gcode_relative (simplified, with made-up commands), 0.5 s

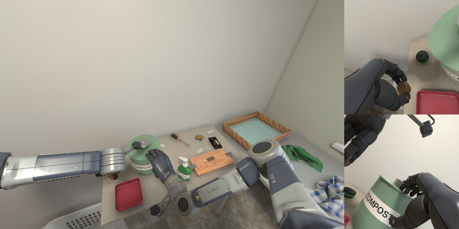R 511 32 116, 72 38 -58, 51 28 81, 62, tips 15 8 125, 21 85 125, 4 85 125, -12 86 122, -27 88 109. L 472 196 120, -2 3 -100, -74 -68 -1, 23, tips 16 -29 124, 24 -66 125, 6 -67 125, -10 -43 55, -22 -42 51. Base. Camera 118 -12 663, 81 -11 -58, -13 -99 0

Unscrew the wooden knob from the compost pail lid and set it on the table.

T1 G91 G1 X0.0 Y0.3 Z0.0 A0.0 B0.0 C0.0 S47.3
T2 G91 G1 X-31.4 Y31.7 Z-66.5 A0.0 B0.4 C-14.1 S7.7
T2 M100 (thumb) -1.1 -0.2 0.4
